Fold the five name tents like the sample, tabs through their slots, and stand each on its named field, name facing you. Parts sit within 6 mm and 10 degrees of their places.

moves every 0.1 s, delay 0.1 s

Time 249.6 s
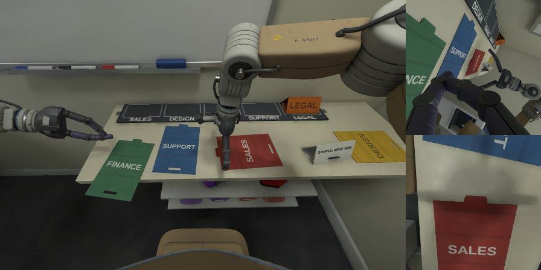C550 R513601327494600499490500599126t500402629i500599631e562516301 L422583330588541526527414544000t500473637i500466656e361548253 E500550

hold
R502499499501496500500t500507507i500491505 L506498499500501500500
R504499499502478501500t500512510i500486508 L526498500500504500500t500495495i500512500
R506499499504461502500t500512509 L545499500500507500500t500495494
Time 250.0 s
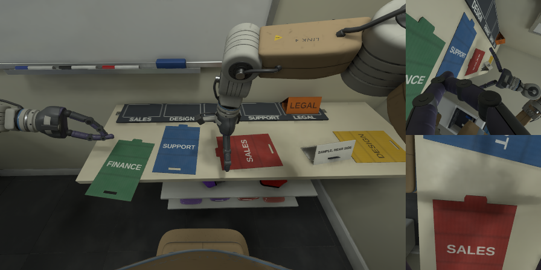C550 R514601327494600500483499599126t500402630i500597633e562516301 L424583330588540525527414544000t500473636i500466656e361548253 E500550

R508500500505454503500t500514510i500490506 L554499501500509500500
R507500499506454503500t500512508i500487509 L554498501500509500500t500494495
R507499499507453502500t500510507i500488508 L554498501500509500500t500494495i500514499
R506498499507454501500t500510505i500488507e508490497 L552499501500509501500i500512499
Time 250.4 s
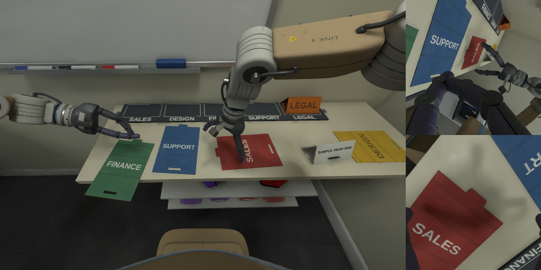C550 R516602327490599503425491565126t500419642i500583642e567514300 L447583330591540513533414540000t500474636i500466656e367553264 E500550

R506499499507455501500t500501500i500496501e507491497 L552499501501508501500t500493494
R507499499507455501500t500503501i500492503e508492497 L549499500501508500500t500495496i500511499
R507500499508457501500t500499500i500497501e508493497 L529498499t500493495
R506499499508457501500t500502502e507493497 L509498499500501500500
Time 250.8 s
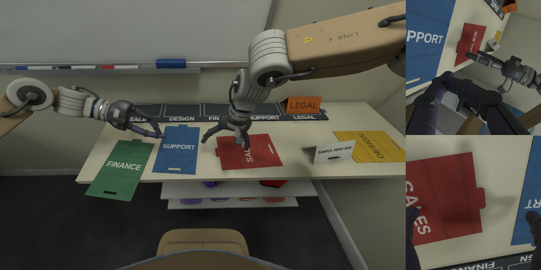C550 R518602327486599505401486502126t500424645i500573646e571509299 L468583331591541501538414535000t500474636i500466656e378556278 E500550

R505499499509455500500t500501500i500497501e507494497 Lt500494495
R506499499510456500500t500505502i500491503e506494497 Li500512499
R506500499510458500500t500502500i500501500e506494497
R506499500510458500500i500503499e507495497 Lt500495496i500512498
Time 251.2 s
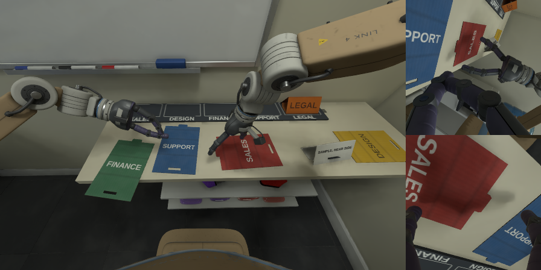C550 R520602327481598508422490438124t500427646i500568648e575506297 L468583331591541501538414535000t500473636i500466656e380557279 E500550

R506499500510459499500e511501499
R506499499511459499500e512504500 Li500512499
R506500499512458499500e513507501 Lt500495496
R506500499513459498500 Lt500495495
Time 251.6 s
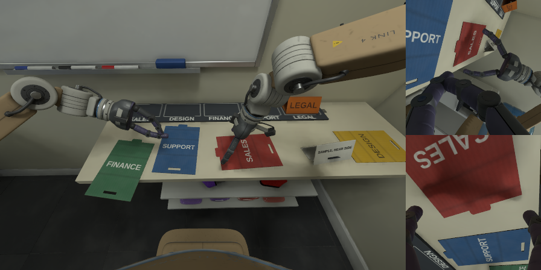C550 R522602328476597510473504404126t500427646i500572647e579505296 L468583331591541502538414535000t500472636i500466655e379557279 E500550

R505500499513460498500e511505500
R505499499513460498500e511504499 Li500513500
R506500499513461497500e509502499
R506500499513462497500e511504499
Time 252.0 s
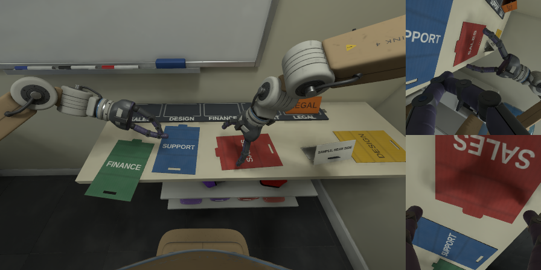C550 R524603328472595513533523408126t500427646i500573647e585506296 L468583331591541502538414535000t500473636i500465656e379557279 E500550

R505500499514461497500e511505499 Li500512499
R505500499514463497500e512507499
R505499500514463497500e512506499
R505499500514463497500e510506499 Li500512499
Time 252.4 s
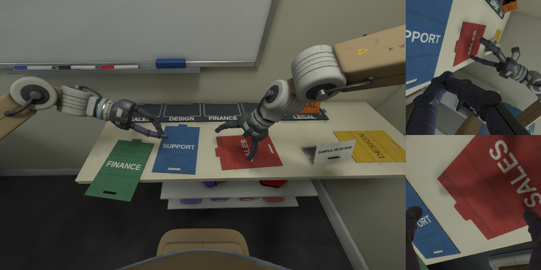C550 R526603328468593516577535447126t500427646i500573647e590507295 L468583331591541502538414535000t500473636i500466656e379556279 E500550

R504499499515464497500e512508499
R504500499516464496500 Lt500495496
R505500499516465496500e510506498
R505500499516466496500e511508498
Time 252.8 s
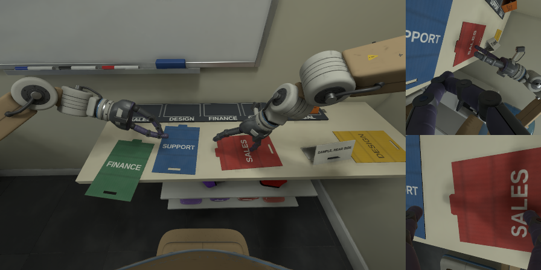C550 R527604328464591519593536503126t500427646i500573647e595510294 L468584331591541502538414535000t500473636i500466656e379557279 E500550

R505500499516466496500e509507498
R504499499516467496500e510508498 Lt500495495
R504499499517467496500e510510498
R504500499517467495500 Li500512500
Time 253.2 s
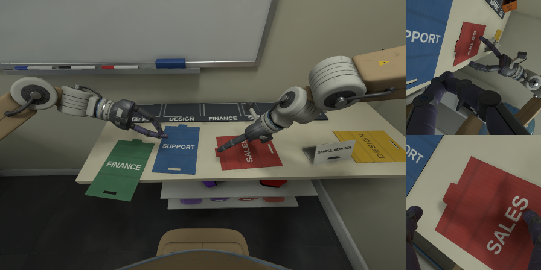C550 R529604328460589521580523556126t500427646i500573647e600512293 L468583331591541502538414535000t500473636i500466656e379557279 E500550

R504500499517468495500
R503499500516472496500 Li500512499
R502500499510483497500 Li500512499
R501499499 Lt500494495i500514498
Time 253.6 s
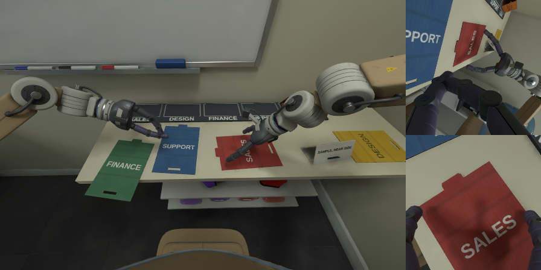C550 R530604329456587524549501587126t500427646i500573647e603514291 L468583331591541502538414535000t500473636i500466656e379557279 E500550

Li500512499
hold
R501501499
R502510500
R502518500 Lt500495494i500512500
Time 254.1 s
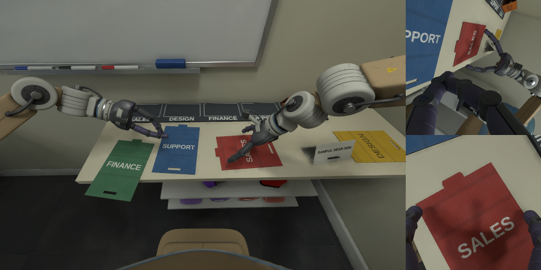C550 R530605329456587524547500588126t500427646i500573647e604514291 L468583331591541502538414535000t500473636i500466656e379557279 E500550

R502518500
R502514500 Li500512500
R500510499 Lt500494495
R499507499500501500500 Li500513499
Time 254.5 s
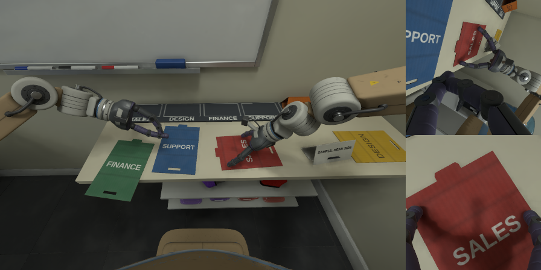C550 R531612329456587523547500588126t500427646i500573647e603519293 L468583331591541502538414535000t500474636i500466656e379557279 E500550

R499504497499508499500 Lt500494495i500512499
R497504496499515498500 Li500513498
R496503495498518497500t500501501i500498501 Lt500493494i500511499
R496503494498519497500i500497502 Lt500493495
